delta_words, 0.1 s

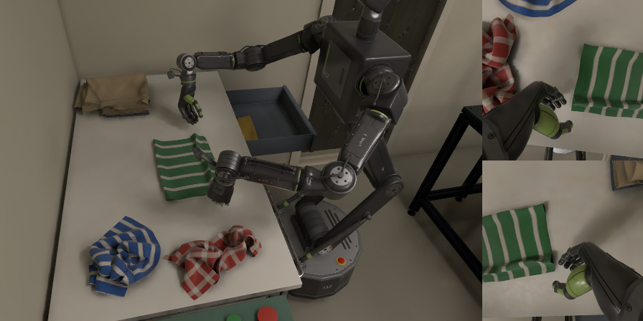R -126 883 1238, 60 59 -55, -61 77 16, 35, tips 15 22 124, 21 72 126, 4 72 125, -13 73 122, -28 75 109. L -7 880 862, 21 59 78, 43 -77 47, 36, tips 15 -21 124, 21 -72 125, 4 -73 125, -13 -73 122, -28 -75 109. Base. Camera 1759, 4 66 75, 100 -6 0

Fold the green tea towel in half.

R up 18 away 6 tipnear 2 tipleft 8 open 5t500497500i500503500m500503500r500503500l500502500 L up 19 near 7 tipnear 2 tipleft 8 open 4t500503500i500498500m500498500r500498500l500497500 B500500500
